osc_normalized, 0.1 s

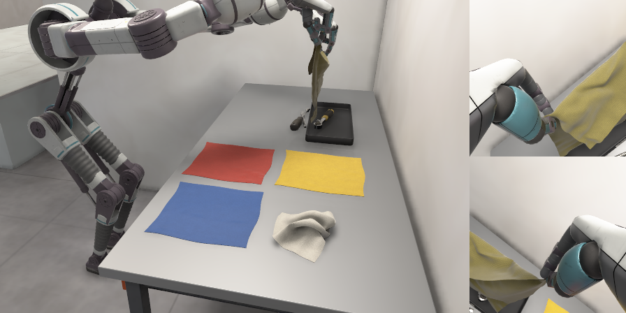R 988 -76 1212, 11 2 -99, 98 18 11, 0, tips 12 56 149, 27 61 153, 9 56 79. L 1005 184 1125, 8 -1 -100, -98 17 -8, 0, tips 23 -49 152, 26 -68 153, 9 -56 78. Base. Camera 1040 -1446 1435, -22 87 -44, 97 24 0

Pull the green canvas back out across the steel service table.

[-0.045, 0.005, -0.001, 0.000, 0.000, 0.000, 1.00, 0.000, 0.000, 0.000, 0.000, 0.000, 0.000, 0.000, 0.000, 0.000, -0.046, 0.005, -0.001, 0.003, 0.005, 0.003, 1.00, 0.000, 0.000, 0.000, 0.000, 0.000, 0.000, 0.000, 0.000, 0.000, 0.000, 0.000, 0.000]
